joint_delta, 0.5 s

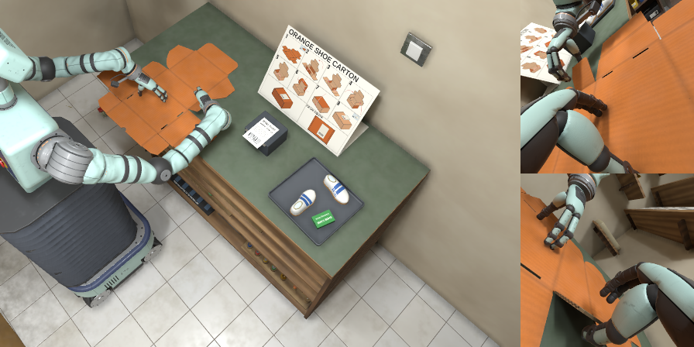R joints 43 22 -6 59 110 -78 -59, 604 -133 41, 24 46 -86, 24 83 51, 42, tips 12 8 104, 18 62 105, 4 62 105. L joints 39 23 -35 94 69 -78 8, 492 28 13, 2 -3 -100, -51 86 -4, 81, tips 13 11 103, 18 -89 104, 3 -89 106. Torso joints 245. Base. Camera -51 -1024 1503, 36 31 -88, 70 -71 4

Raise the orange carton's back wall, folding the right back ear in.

R555525416535431448578489t501502500i500490500m500491500 L503494494479499498496492t501494501i500500500m499500502 B500500500
